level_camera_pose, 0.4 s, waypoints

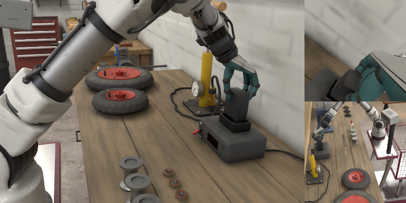R 264 316 885, 0 100 0, 95 0 32, 37, tips 15 21 124, 20 73 125, 4 73 125, -13 73 122. Camera 491, 0 36 93, 100 -1 0
R566579471500600500595500532037t500500500i500500500m500500500r500500500

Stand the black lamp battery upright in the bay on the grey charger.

R566586471500600500595500533023t501543482i500473492m500486496r500493498
